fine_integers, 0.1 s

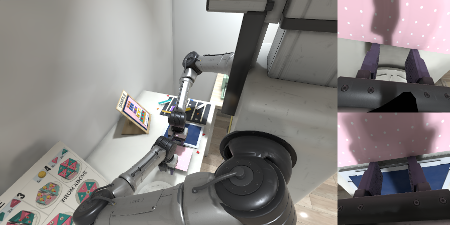R 317 -152 30, 0 -1 -100, 100 7 0, 44. L 306 20 32, 0 0 -100, -100 -7 0, 44. Base. Camera 111 383 763, 32 -67 -67, -92 -40 -4
31653,-15150,3049,21427,22897,-77,4399,30582,2002,3166,-22932,21471,36,4450,0,0,0

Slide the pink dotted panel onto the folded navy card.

31615,-14782,3247,21423,22923,-42,4390,30600,1728,3368,-22938,21483,-5,4440,-6,0,1
